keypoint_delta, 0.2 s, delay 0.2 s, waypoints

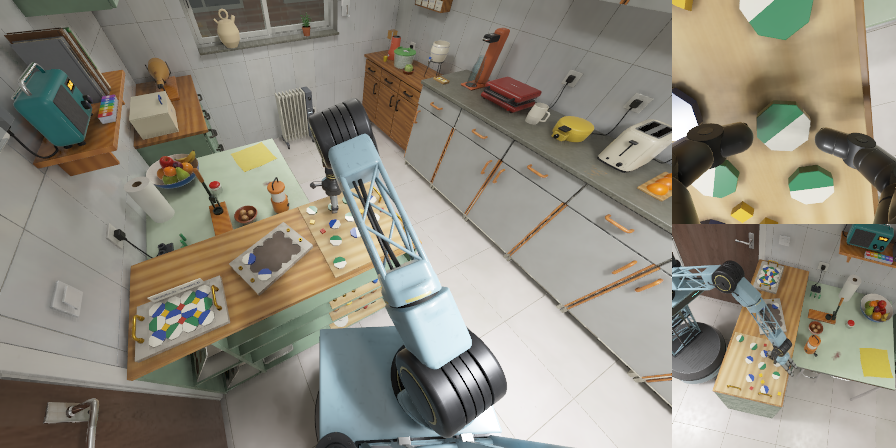R -15 871 805, -1 100 0, -13 0 99, 53, tips 0 -39 161, 30 122 159, 0 37 164, -30 125 157. Base. Camera 907, 0 79 62, 100 0 0

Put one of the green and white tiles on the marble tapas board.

R501509501500501506501500497t500500500i500502498m500500500r500500501 B500500500
